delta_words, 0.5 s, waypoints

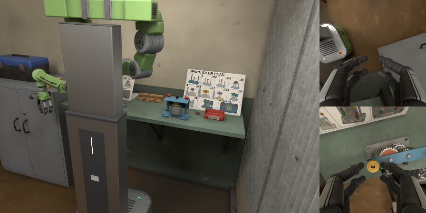R -398 486 1549, 0 100 0, 88 0 -47, 37, tips 18 -27 147, 18 26 147, -18 26 147, -18 -26 147. L -764 638 1408, 0 100 0, -80 0 60, 24, tips 19 20 146, 18 -20 147, -18 -20 147, -18 19 147. Base. Camera 626, 2 37 93, 100 -4 0

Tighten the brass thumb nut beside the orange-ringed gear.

R right 19 away 1 ccw 63 open 1t501500500i500500500m500500500r500500500 L tipaway 0 close 1t499500500i500500500m500500500r500500500 B500500500
